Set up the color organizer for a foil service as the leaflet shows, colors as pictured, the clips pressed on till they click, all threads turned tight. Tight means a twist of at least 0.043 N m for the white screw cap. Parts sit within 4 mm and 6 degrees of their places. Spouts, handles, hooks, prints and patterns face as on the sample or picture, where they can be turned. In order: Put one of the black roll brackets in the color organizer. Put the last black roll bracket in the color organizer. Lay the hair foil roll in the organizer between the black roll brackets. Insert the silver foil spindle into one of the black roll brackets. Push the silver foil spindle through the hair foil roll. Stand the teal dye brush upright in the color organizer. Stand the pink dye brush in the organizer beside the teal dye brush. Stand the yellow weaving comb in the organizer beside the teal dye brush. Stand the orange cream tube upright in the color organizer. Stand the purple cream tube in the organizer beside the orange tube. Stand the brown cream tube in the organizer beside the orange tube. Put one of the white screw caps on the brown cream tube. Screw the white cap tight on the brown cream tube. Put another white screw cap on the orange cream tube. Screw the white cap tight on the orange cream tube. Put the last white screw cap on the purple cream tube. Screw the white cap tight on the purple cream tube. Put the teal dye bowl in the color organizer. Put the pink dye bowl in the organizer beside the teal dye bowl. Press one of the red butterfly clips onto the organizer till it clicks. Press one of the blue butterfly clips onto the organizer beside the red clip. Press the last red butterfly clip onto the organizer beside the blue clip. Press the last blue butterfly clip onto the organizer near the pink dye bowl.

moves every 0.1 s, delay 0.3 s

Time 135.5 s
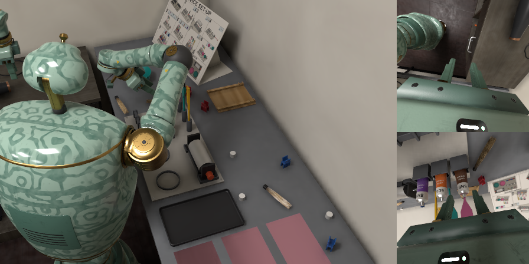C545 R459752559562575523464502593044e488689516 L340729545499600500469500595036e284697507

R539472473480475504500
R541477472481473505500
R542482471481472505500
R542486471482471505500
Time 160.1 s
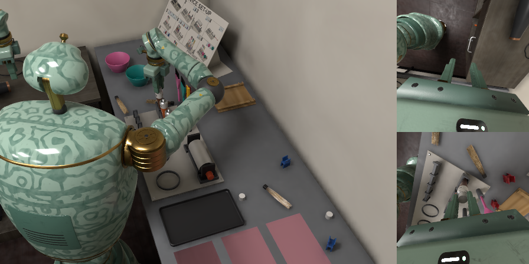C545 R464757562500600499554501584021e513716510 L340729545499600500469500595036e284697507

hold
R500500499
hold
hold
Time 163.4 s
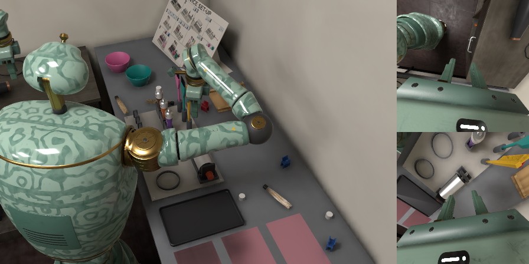C545 R502742511500600500514500599040e545710456 L340729545499600500469500595036e284697507

R529528460500490499500
R529528460500489499500
R528527460499489500500
R528528461500490500500
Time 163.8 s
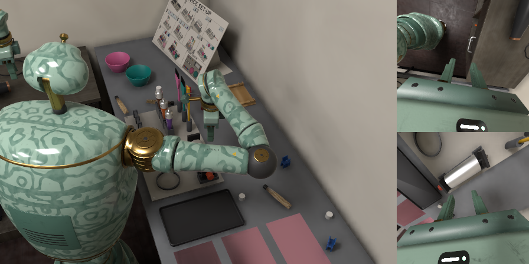C545 R514754494500600500498500600040e544716430 L340729545499600500469500595036e284697507

R528529461500490500500e472502455
R528530461500490499500e471502459
R527530463500490499500e473501466
R523527468500492499500
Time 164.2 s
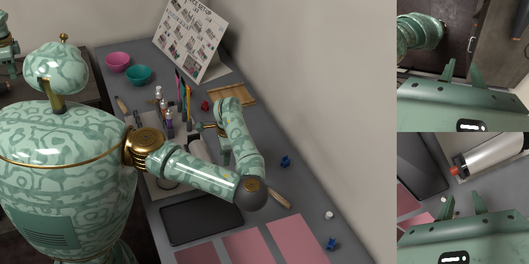C545 R527766478500600500483500599040e535718406 L340729545499600500469500595036e284697507

R518521474500494500500
R510511485500496500500
R504503495
R500500500499500499500
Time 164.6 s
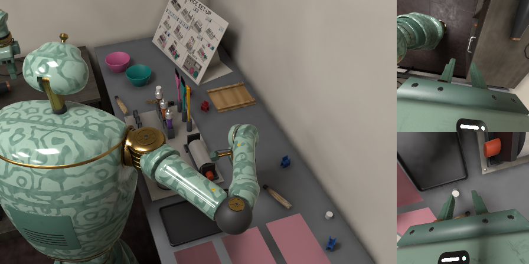C545 R538778463500600500470500595040e524718391 L340728545499600500469500595036e284696507

hold
hold
R500509500
R500518501501500501500
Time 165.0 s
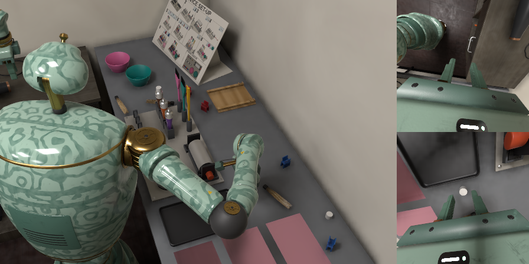C545 R540781459500600500466500594040e522718389 L340729545499600500469500595036e284697507

R501521501
R500518500e501508502
R500511500
R500504500
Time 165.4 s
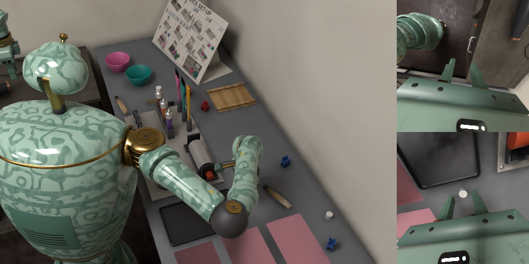C545 R540785459500600500466500594040e522719390 L340729545499600500469500595036e284696507

hold
hold
R500499500500500500471
hold
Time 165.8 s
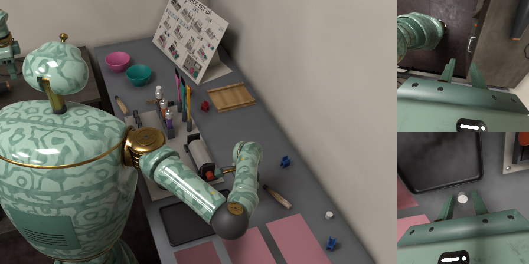C545 R541790460500600500466500594040e523721390 L340728545499600500469500595036e284696507

hold
hold
hold
hold
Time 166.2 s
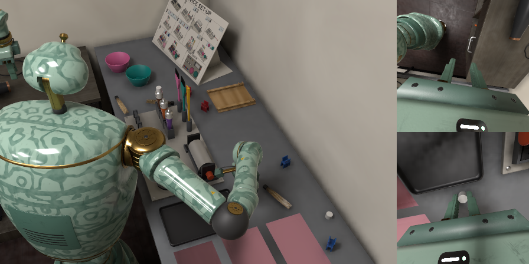C545 R541790460500600500466500594020e523721390 L340729545499600500469500595036e284696507

R499490500
R498480501500499500500
R493469508500496500500
R487464517500491500500e510491511
R479462526499486500500e518494520
R474465533499483500500
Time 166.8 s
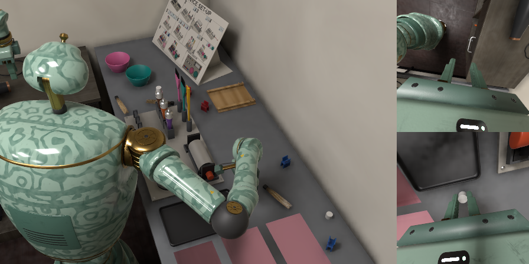C545 R540785460500600500465500594020e523719390 L340729545499600500469500595036e284696507

R471468537500482500500
R469471538500481501500
R469475539500480501500
R469478539500480501500
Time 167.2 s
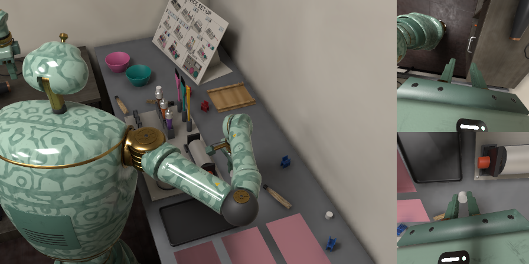C545 R531770471501600500448501585020e529716397 L340729545499600500469500595036e284696507

R469480540501480501500
R468480540501480501500
R469480539500480500500
R469480539500480500500
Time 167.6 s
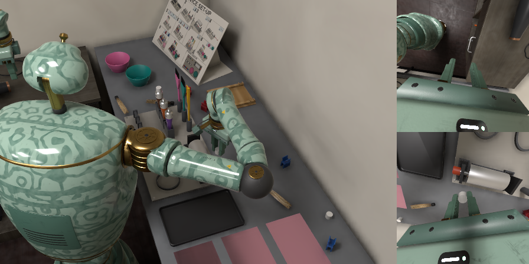C545 R518759487500600499426500567020e540714416 L340729545499600500469500595036e284696507

R469480539500480500500
R469480539501480500500e496493562
R469480539501480501500
R469480539501480501500
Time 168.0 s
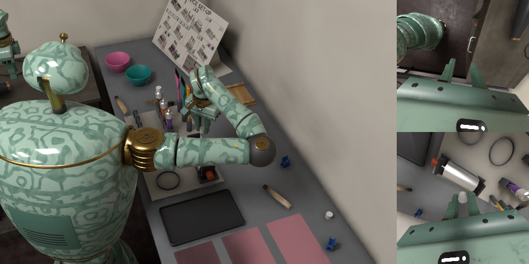C545 R505751504500600499410500543020e546714443 L340729545499600500469500595036e284696507

R469481538500480500500
R469482539500480500500
R469490539501480500500
R469502539501480501500
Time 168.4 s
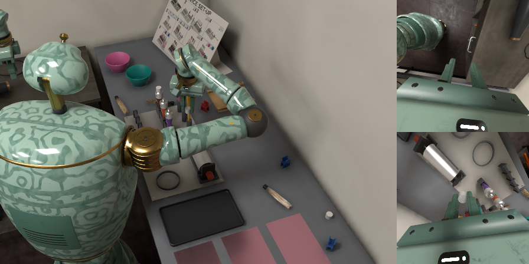C545 R492743520500600499401500516020e543711468 L340729545499600500469500595036e284697507

R470516539501480501500
R471525537501481500500
R476528531501485500500
R483526522501489500500
